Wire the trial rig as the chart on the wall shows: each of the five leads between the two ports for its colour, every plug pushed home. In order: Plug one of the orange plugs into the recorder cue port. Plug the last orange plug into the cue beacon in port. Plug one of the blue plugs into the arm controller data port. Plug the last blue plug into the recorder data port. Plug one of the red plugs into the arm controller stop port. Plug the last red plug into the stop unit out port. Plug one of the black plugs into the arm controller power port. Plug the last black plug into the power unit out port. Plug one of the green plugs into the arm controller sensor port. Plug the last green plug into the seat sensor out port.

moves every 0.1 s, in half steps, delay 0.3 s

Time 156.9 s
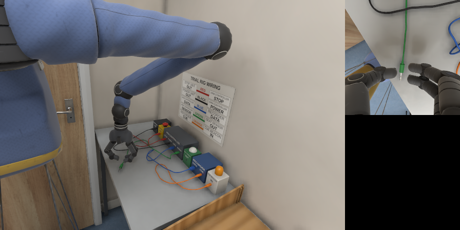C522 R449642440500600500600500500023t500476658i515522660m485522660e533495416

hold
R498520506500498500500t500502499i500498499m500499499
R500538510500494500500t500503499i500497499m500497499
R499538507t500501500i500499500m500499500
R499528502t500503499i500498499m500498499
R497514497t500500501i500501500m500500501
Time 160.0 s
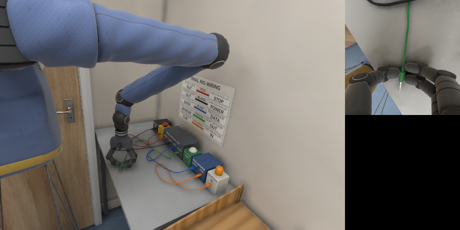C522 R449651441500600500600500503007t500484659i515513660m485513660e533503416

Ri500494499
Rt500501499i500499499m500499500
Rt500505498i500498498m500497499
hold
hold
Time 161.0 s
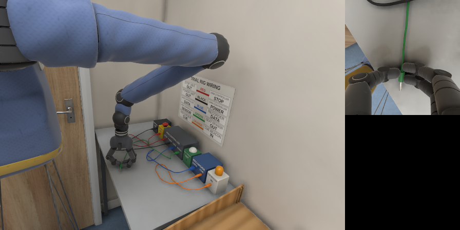C522 R449650441500600500600500500004t500484658i515509660m485513660e533502416

R520432498500574500500e527452460
R532460498500584500500t500506497
R542484498497590500500i500495498m500495498
R545498498497590500500t500507496i500494497
R548500498500588500500e531512446
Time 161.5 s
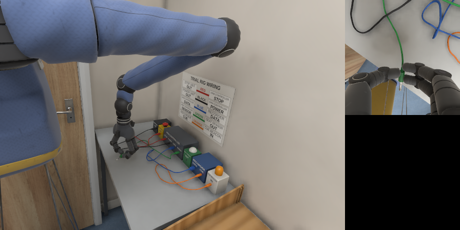C522 R454633440500600501583501444004t500484659i515509660m485513660e539491407

R545502498500588500500t500508496m500494497e529506449
R545502498498590499500
R545502498498590499500t500509495i500493496m500493496
R547504497500590500500
R548502498501588498500
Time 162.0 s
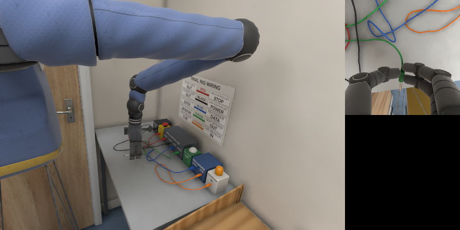C522 R467634440499600500511500401004t500485659i515508660m485513660e548493393

R548502498500588497500t500510495i500492496m500491496
R547502497498590499500
R545502498500590500500t500511494i500491495m500490495e519508451
R547502499501590498500
R548500498500590500500t500512492i500490494m500489494
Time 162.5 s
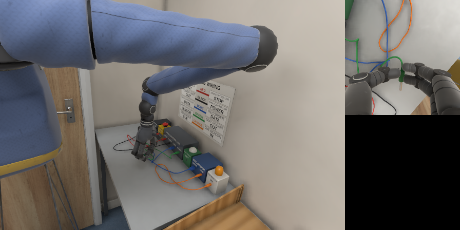C522 R481635439500600500431500427003t500485659i515508661m485513660e554499379

R547502497500588500500e517512450
R547502497500588500500e511514455
R545502498500590500500t500514492i500489494m500488494e512516453
R548502498500590500500e510514456
R548506498498590499500t500515491i500488493m500487493
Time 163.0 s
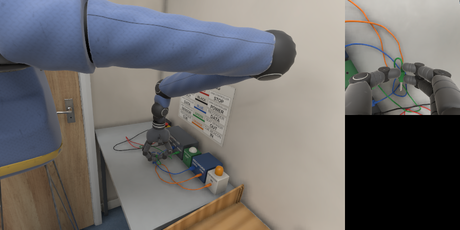C522 R495636438499600500400499505003t500485659i515508661m485513661e558502366

R557508505498586499500
R568520514500580500500t500516490i500487492m500486492
R565530519501560498500e503524477
R549528522501528498500
R529520518
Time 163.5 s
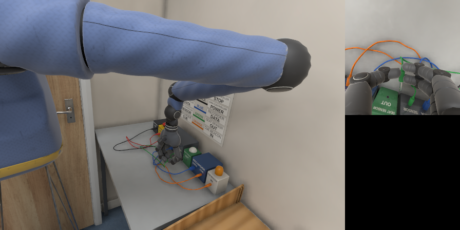C522 R513640439499600500441500581003t500485659i515508661m485513661e561507356

hold
hold
hold
hold
R500498503500502500500
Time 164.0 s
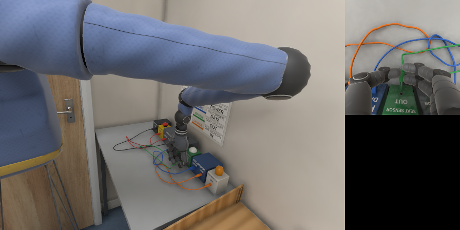C522 R519644442500600500447500585003t500485659i515508661m485513661e560510356

R501496508500504497500
R500494510500504497500
R502494507
R506496505
R506498505
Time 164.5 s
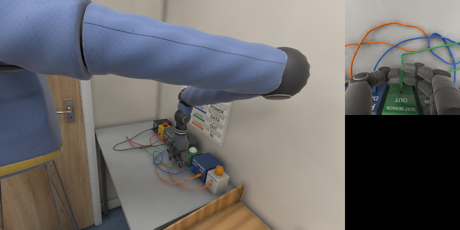C522 R519644443501600500449500586003t500485659i515508661m485513661e560510357

R506498505
R506498505i500486491m500485492
R508498506
R508498506
R506498505
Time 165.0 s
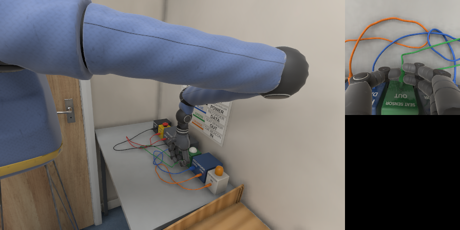C522 R522644445501600500449500586003t500485659i515508661m485513661e560510357

R508496506
R509496508
R509498508
R511498506
R512496507
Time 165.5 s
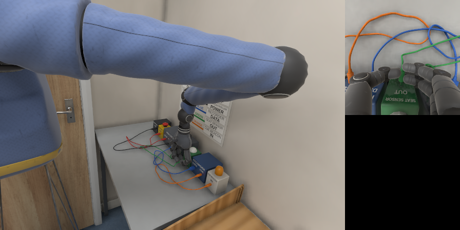C522 R524644446501600500449500586003t500485659i515508661m485512661e560510357

R514496509
R517498511
R515498510
R514496509
R514496509e500492503
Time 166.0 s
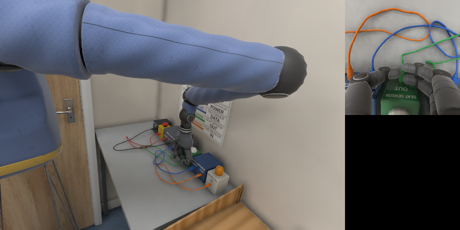C522 R526644448501600500449500586003t500485659i515508661m485512661e560510358

R515498510e500492503
R497498500500500500500e501510493
Re501510493
hold
hold
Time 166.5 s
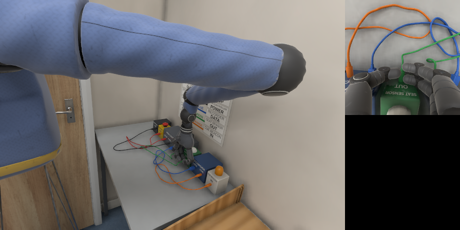C522 R527644448501600501448500585003t500485659i515508661m485512661e560510358

hold
hold
R498498499
R497498497
hold
hold
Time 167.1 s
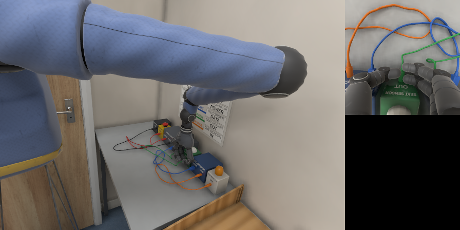C522 R527644448501600501448500585003t500485659i515508661m485512661e560510358

Rt500515490i500488492m500487492
Rt500509494i500495495m500493495
Rt500502498i500503498m500499498
Rt500499499i500506499m500502499
R497496500
Ri500504501
R494490501500502500500t500496500i500505501m500504500
R490474497
R473456489503500500500t500494500i500506500m500506500
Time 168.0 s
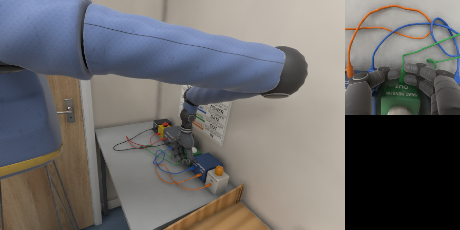C522 R527644448501600501448500585008t500484658i515514660m485515660e560509358

R448442478506500499500
R440434479514500499500t500494500i500507500m500506500
R453430495525500497500i500505500e510478434
R464428509532500495500t500494500i500506500m500506500e511480426
R469428516535500495500t500495500i500505500m500505500e509488422
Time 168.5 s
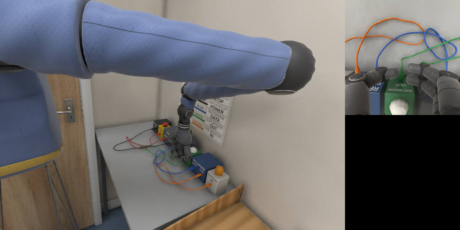C522 R519634445501600505448497586020t500478658i515520660m485521660e562505351

R472430516534500496500t500494501i500506500m500506500
R473430517534500496500t500494501i500506500m500506500
R471432517535500495500t500494501i500506500m500506500
R471432517537500496500t500494502i500506502m500506502
R471430517537498496500t500496501i500505503m500505503e498514416
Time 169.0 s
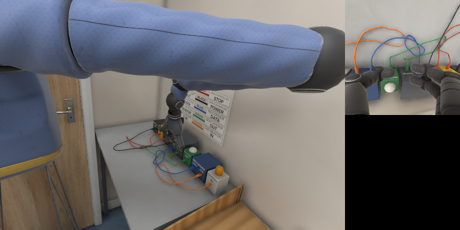C522 R510612449506593537448472580039t500469659i515530660m485530660e563501333

R472432516537498496500t500494506i500506507m500506507
R471432517535500495500t500495507i500508511m500508511
R471434517535500495500t500493511i500503508m500503508
R475440515532500495500i500504507m500505507
R481454511525500497500t500497506i500503505m500503505
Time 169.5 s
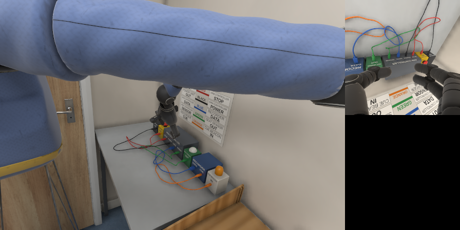C522 R502593454510576565446450567058t500460665i515540668m485540668e563504316

R487472507517500498500t500499503m500503504
R493488505e495514471
Re496508479
Rt500499500
hold
